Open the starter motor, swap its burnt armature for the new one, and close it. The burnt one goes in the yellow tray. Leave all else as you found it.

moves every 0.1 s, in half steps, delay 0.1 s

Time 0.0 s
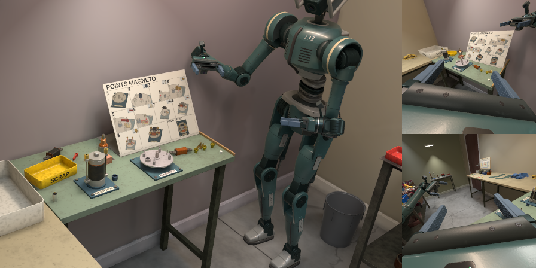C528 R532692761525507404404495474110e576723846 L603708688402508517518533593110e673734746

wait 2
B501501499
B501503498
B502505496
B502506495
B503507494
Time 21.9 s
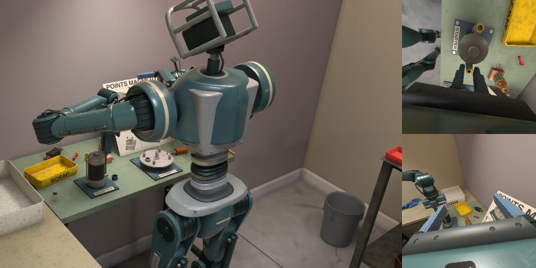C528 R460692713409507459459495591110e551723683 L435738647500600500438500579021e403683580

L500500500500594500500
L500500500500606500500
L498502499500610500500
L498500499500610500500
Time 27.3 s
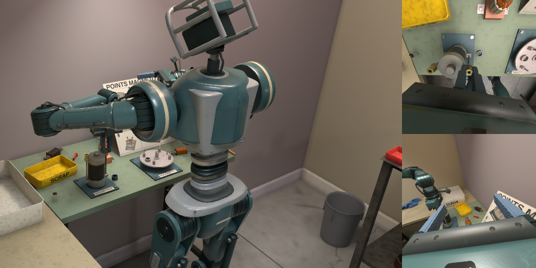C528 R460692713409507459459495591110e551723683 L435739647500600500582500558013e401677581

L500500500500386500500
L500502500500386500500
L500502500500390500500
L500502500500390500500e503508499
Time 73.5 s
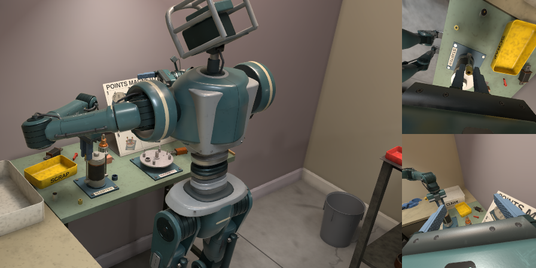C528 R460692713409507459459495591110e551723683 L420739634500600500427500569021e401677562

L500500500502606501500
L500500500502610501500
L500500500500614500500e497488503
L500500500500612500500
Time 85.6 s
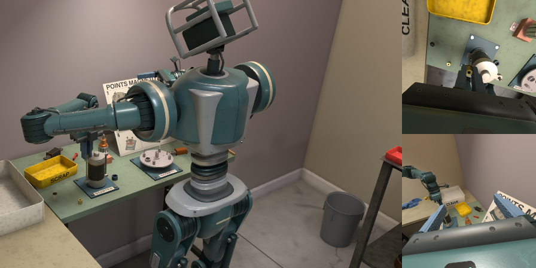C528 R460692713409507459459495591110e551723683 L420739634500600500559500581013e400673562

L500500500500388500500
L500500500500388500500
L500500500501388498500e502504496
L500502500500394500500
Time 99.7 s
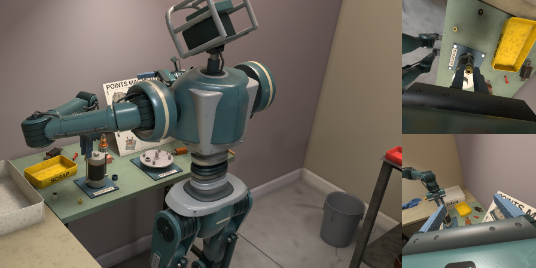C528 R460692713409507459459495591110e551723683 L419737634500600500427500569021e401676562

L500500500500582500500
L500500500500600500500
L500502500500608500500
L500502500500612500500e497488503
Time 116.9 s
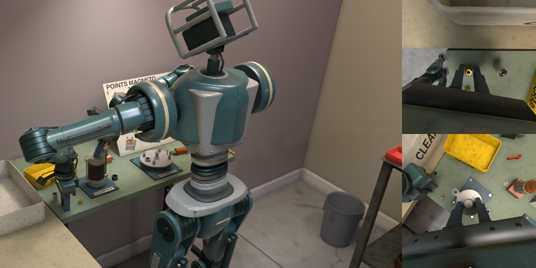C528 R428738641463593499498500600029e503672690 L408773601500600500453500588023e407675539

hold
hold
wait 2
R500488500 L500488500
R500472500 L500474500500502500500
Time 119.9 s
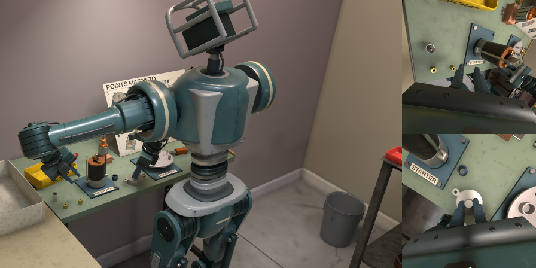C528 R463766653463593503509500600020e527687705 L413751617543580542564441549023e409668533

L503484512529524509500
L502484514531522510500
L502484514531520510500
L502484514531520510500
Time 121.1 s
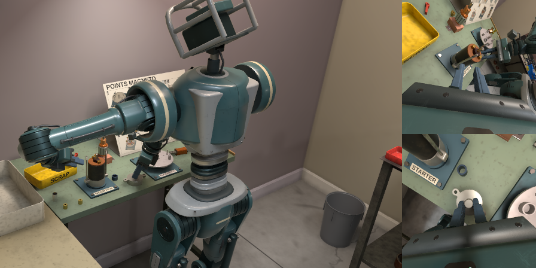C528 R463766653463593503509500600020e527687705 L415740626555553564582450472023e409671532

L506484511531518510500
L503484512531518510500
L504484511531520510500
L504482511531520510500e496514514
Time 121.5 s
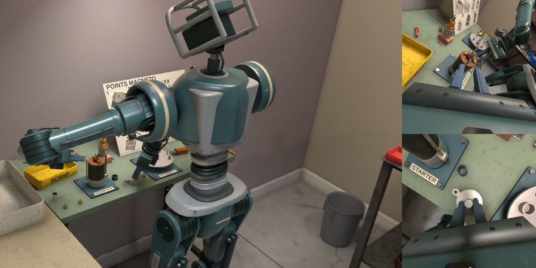C528 R463766653463593503509500600020e527687705 L416736628561542567580465451023e409673534

L504484511531520510500e494512517
L504484511531518510500
L504484511531518510500
L505486509529518509500
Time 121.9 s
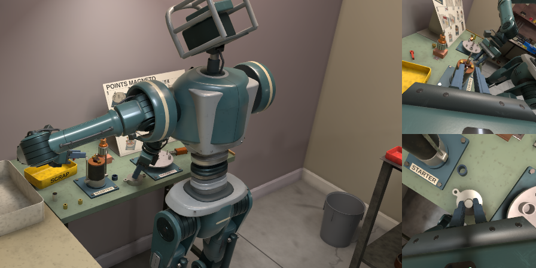C528 R463766653463593503509500600020e527687705 L417733630568531567573484433023e408676537

L503498508521512507500
L502510505512506503500
L502510501504504502500
L500504500
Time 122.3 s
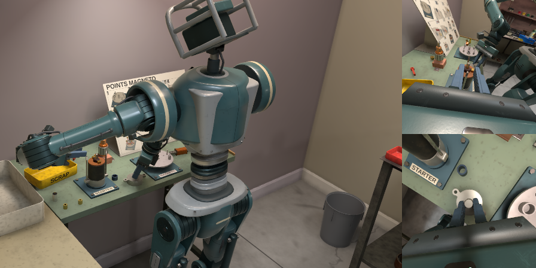C528 R463766653463593503509500600020e527687705 L418732632573524564566499425023e408680540

L500500500500500500500
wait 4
L498500499
hold
hold
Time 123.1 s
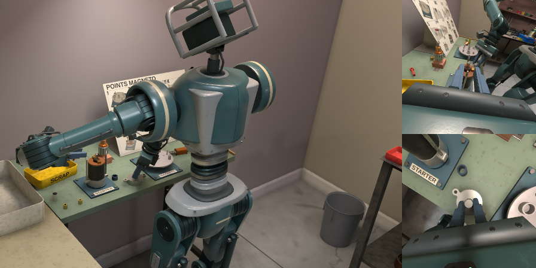C528 R463766653463593503509500600020e527687705 L418733632573524564566500425023e408681540

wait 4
R502504501500500500510
hold
L500502500
hold
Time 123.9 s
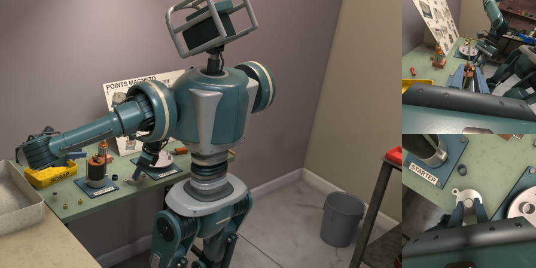C528 R463766653463593503509500600029e528687705 L417733632573524564566500425023e408681540

hold
hold
R500488500501500498531
R498472499
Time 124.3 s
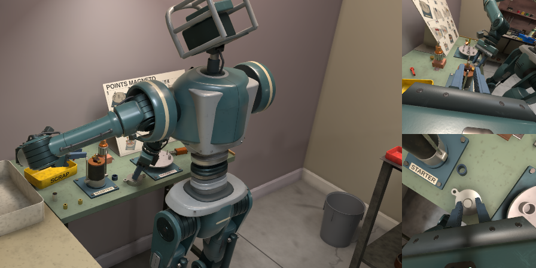C528 R464766653463593503509500600032e528687705 L417733632573524564566500425023e408681540

R489448495500494500500
R477430492500486500500
R462430487500476500500e469444501
R447438482500468500500
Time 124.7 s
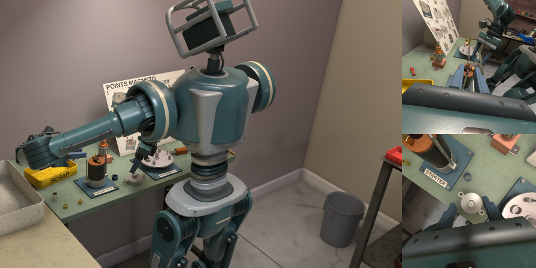C528 R460754651463593501502500600061e526681707 L417733632573524564566500425023e408681540

R441446479500464500500
R441448479500464500500
R443448480500464500500
R443448480500462500500
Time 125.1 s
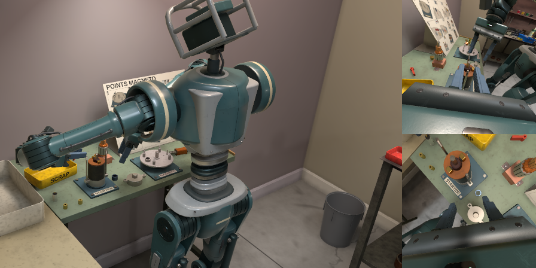C528 R448742647464593491475500597061e518670705 L417733632573524564566500425023e408681540

R441448479500462500500
R443452480501464498500
R445462481501464498500
R449476481500466500500
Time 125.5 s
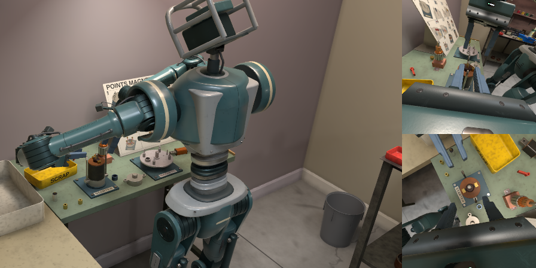C528 R435732643469593482450500587061e510664699 L417733632573524564566500425023e408681540

R460506486500472500500
R473534492500480500500
R486540496
R495532497
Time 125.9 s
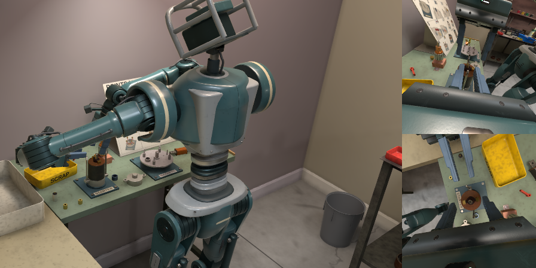C528 R427734640473594477435500576061e505667693 L417733632573524564566500425023e408681540

R498518499
hold
hold
hold
R502508501 L500500500500500500478
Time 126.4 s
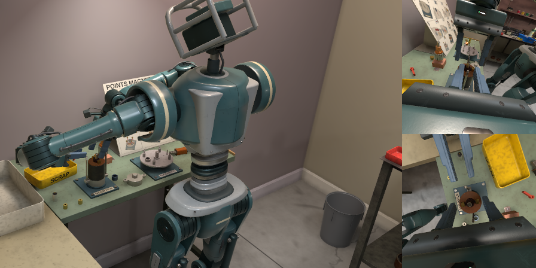C528 R427737640473593477435500576061e504669692 L417733632573524564566500425023e408681540

R499516502500502500500
R499524502
R500526500500502500500
R500524500500502500500
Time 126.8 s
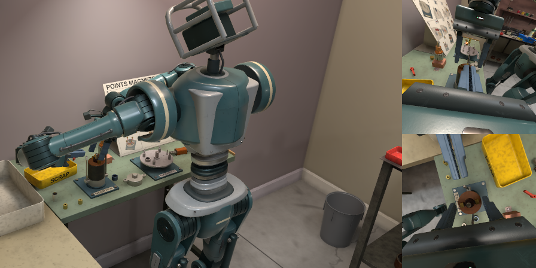C528 R427741640473593477436500577061e504671691 L417733632573524564566500425000e408681540

R500518500
hold
hold
hold
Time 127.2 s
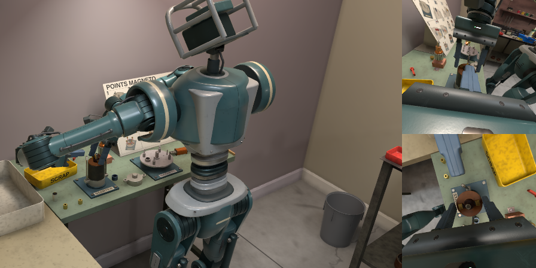C528 R427744640473593477436500577061e504673691 L417733632573524564566500425000e408681540

R500500500500500500460 L511500510
R500500500500500500460 L522502519500502500500
R500500500500500500460 L537504530500504500500
R499500502500500500460 L544506538500504500500
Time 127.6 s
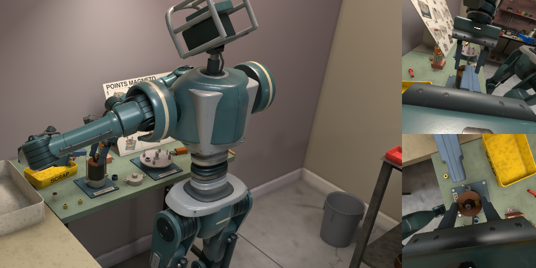C528 R427744640473593477436500577049e504673691 L420733634573524564565500424000e408682541

R499500502500500500490 L546508539
R500500500500500500490 L535508529500502500500
R500500500500500500490 L521510516
L506512505
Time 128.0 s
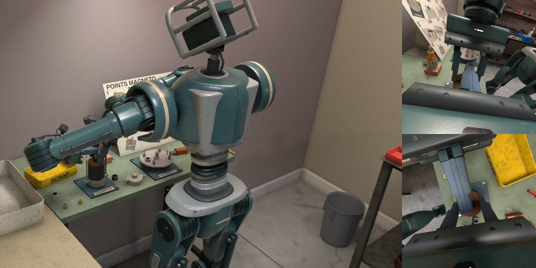C528 R427744640473593477436500577047e504673691 L429734641575524562564500423000e408686545

hold
hold
R500496500
R500492500
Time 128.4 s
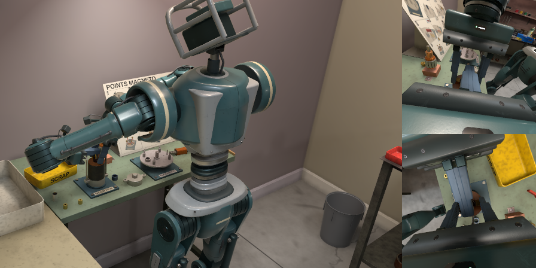C528 R427744640473593477436500577047e504673691 L430736642575524562563500423000e408687546

R499486502
R500482500
R500484500
R500488500
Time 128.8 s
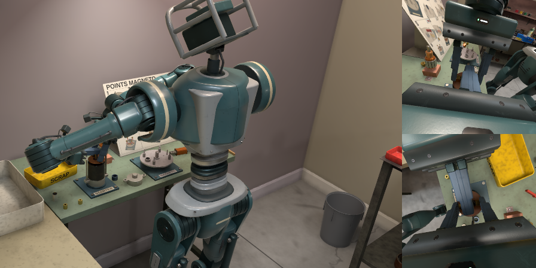C528 R427742640473593477436500577047e504672691 L430736642575524562563500423000e408687546

R500492500
hold
hold
hold
L497496497
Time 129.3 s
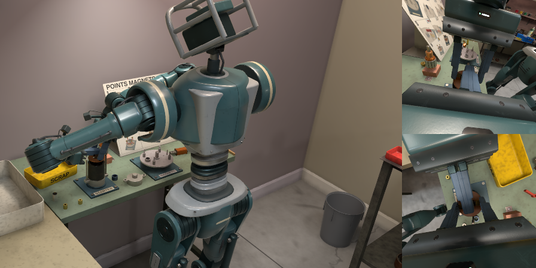C528 R427740640473593477436500577047e504671691 L430736642575524562563500423000e408687546

L492488494
L479486484
L468490474
L457494465
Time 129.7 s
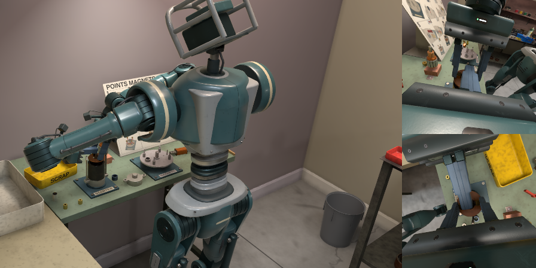C528 R427740640473593477436500577047e504671691 L427734640575524562564500423000e408685544

R500498500 L454494461
R500488500 L463496470
R500474500 L477498483e496488498
R503462503
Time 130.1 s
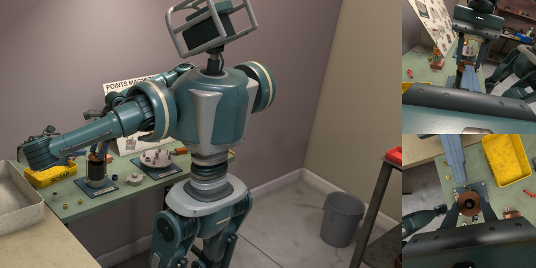C528 R427739640473593477436500577047e504671692 L418732633575524562564500423000e408682542

R507458508 L499500497
R524470520
R541488535 L500500500
R561498555
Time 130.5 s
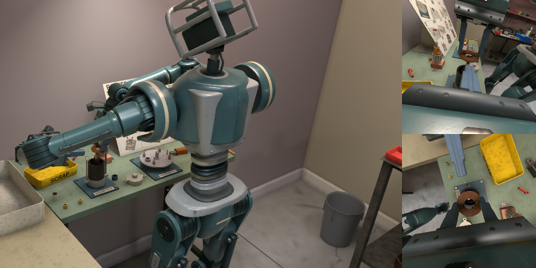C528 R430732643473593477436500577047e506666695 L418732632575524562564500423000e407681542

R574504565e572488564
R580506570e581488562
R583506569500500500500e586490557
R580504570
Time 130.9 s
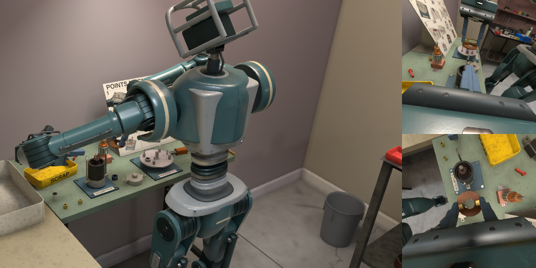C528 R446732657472593477436500577047e521664708 L417732632575524562564500423000e407681542

R582506571
R580504570
R580506570
R574504563
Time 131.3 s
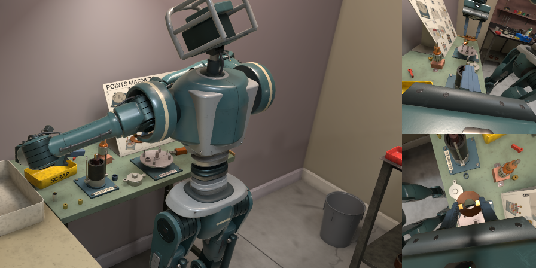C528 R464733673472593477436500577047e542663718 L418732632575524562564500423000e407682542

R566504557
R547504542
R528502524e532492502
R513502510
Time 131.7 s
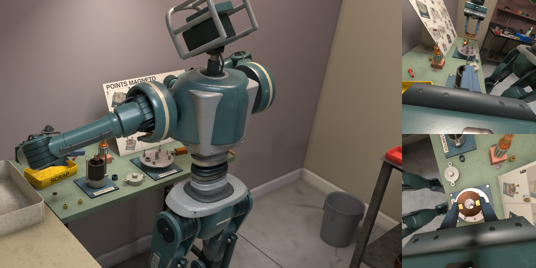C528 R477734683472593477436500577047e559663721 L418732632575524562564500423000e407682542

hold
hold
hold
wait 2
L509502509500498500533
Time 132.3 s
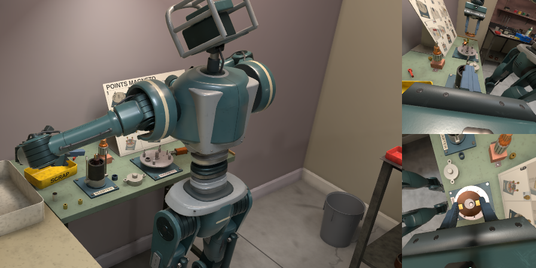C528 R478734684472593477436500577047e561662721 L418732632575524562564500423000e407681542

L519504516
L529508522500498500500
L532514526
L530522525500498500500
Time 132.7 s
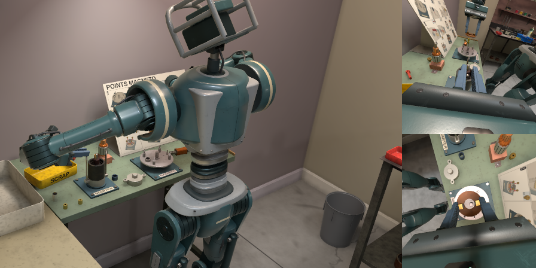C528 R478734684472593477436500577047e561662721 L421733635574524563564500424018e408682542

L525526523
L518528517
L514530513
L511526510
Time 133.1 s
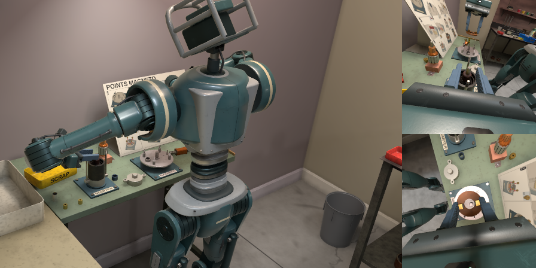C528 R478734684472593477436500577047e561662721 L427739640574524563565500424033e408686545

L509522509
hold
L502504501
hold
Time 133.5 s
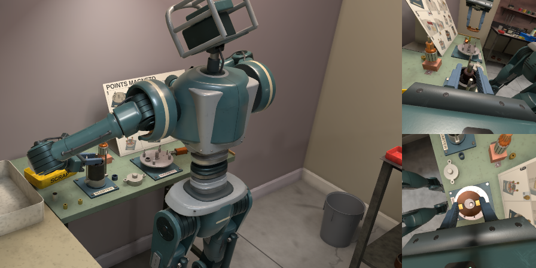C528 R478734684472593477436500577047e561662721 L429743642574524563565500424033e409689548

hold
L500500500500500500467
hold
hold
hold
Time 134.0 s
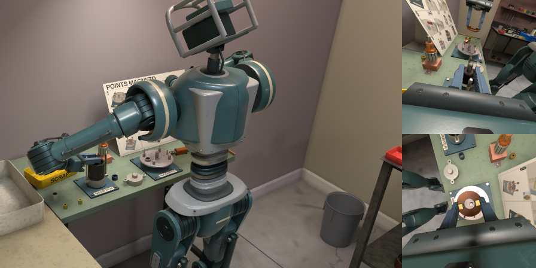C528 R478734684472593477436500577047e561662721 L429743642574524563565500424023e409689548

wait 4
L500488500
L500472500
R500498500 L500446500
L500428500
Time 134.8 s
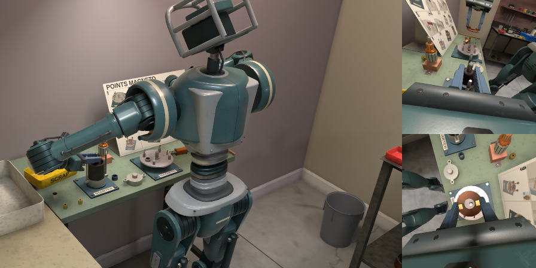C528 R477734684472593477436500577047e561662721 L429741642574525563565500424022e409688547

L500418500
L498418499
L496422500500498500500
L489432504498498504500
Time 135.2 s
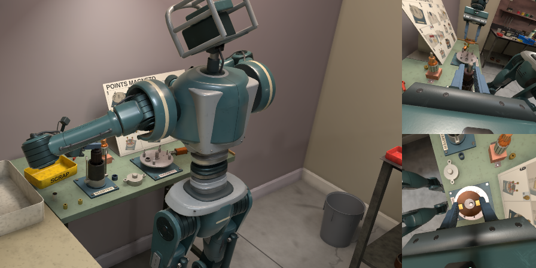C528 R477734684472593477436500577047e561662721 L429725642574525563565500424022e407680542

L472458509490498511500
L452492513483496517500
L437518517479492521500
L432532519477490522500
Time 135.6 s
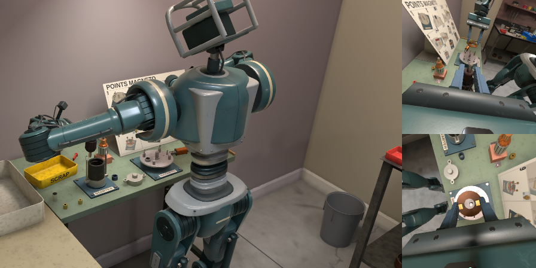C528 R477734684472593477436500577047e561662721 L423717643570535562567499426022e406675541

L429536520476490524500
L429538520476492524500
L428538517473492525500
L429536516473492525500
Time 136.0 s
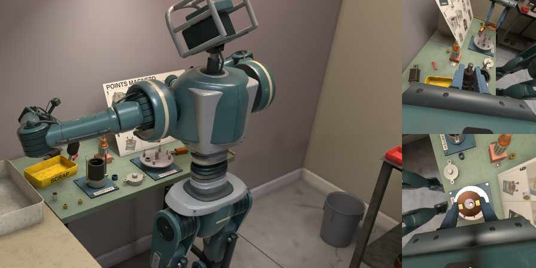C528 R477734684472593477436500577047e561662721 L407725647557558558572498430022e403675549

L426534517475490526500
L429536516476492524500e487494551
L439542513478492523500e490498550
L448546511483494518500e495502544
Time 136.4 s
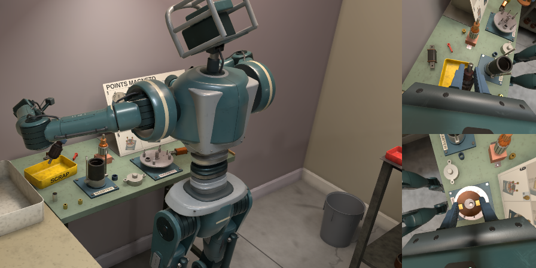C528 R477734684472593477436500577047e561662721 L392734651542578547576498435022e401675559

L471540504490496511500
L491530500
L500514500499500502500
hold
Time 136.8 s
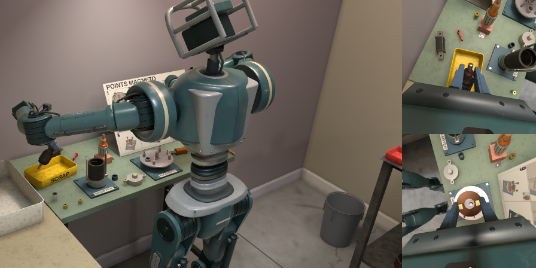C528 R477734684472593477436500577047e561662721 L385743653533584542578500438022e400677566

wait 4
L501494498
hold
hold
hold
L499508497
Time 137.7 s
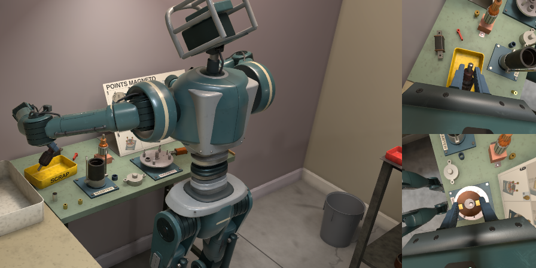C528 R477734684472593477436500577047e561662721 L385744653533585542578500438022e400677566

L499522497
L500536496
L499540497
L502536501497500503500
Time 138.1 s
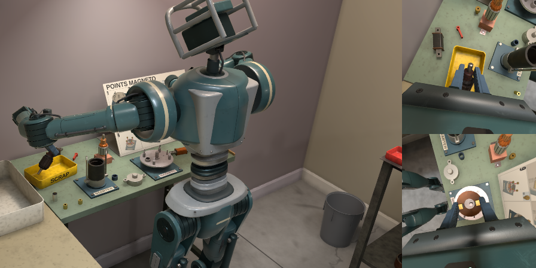C528 R477734684472593477436500577047e561662721 L385749652533585542578500438022e401679567

L505528504496498505500
L508522510493498506500
L512520512490500507500
L514524513493502506500
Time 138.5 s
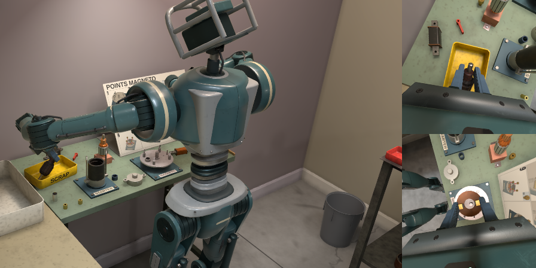C528 R477734684472593477436500577047e561662721 L386756653530587539579500438022e402681570

L512526512494500504500
L510526511494498504500
L510526511491500505500
L510526511490500507500
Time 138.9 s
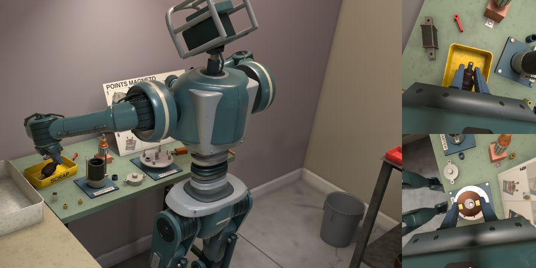C528 R478734684472593477436500577047e561662721 L388761656526591533578500438023e402683575

L510526511490500508500
L511528510492500507500
L507524508494500504500
L505516504497500501500
